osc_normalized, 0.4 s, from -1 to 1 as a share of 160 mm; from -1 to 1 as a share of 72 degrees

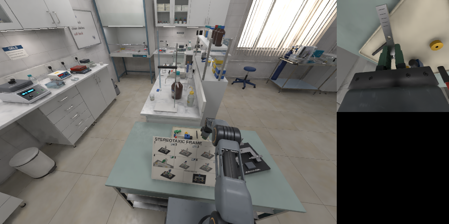R 663 -52 63, 10 -1 -99, -83 55 -9, 13. Base. Camera 25 178 830, 77 10 -63, 13 -99 0

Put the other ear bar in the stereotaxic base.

[-0.323, -0.484, 0.146, 0.046, 0.020, -0.553, 1.00, 0.000, 0.000, 0.000]
